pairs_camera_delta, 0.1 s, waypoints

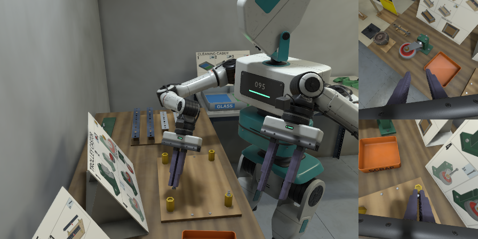R -19 213 1063, -19 98 -9, -92 -15 36, 6. L 220 166 743, -31 95 0, -77 -25 59, 43. Base. Camera 728, -2 -91 -41

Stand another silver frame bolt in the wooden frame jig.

R: position x=-11 y=+20 z=-19 rotation rx=+0.1 ry=+0.1 rz=+0.0 grip=-6 | L: position x=+0 y=+0 z=+0 rotation rx=-0.2 ry=+0.7 rz=+0.3 | base forward=+0 left=+0 turn_left=+0.0
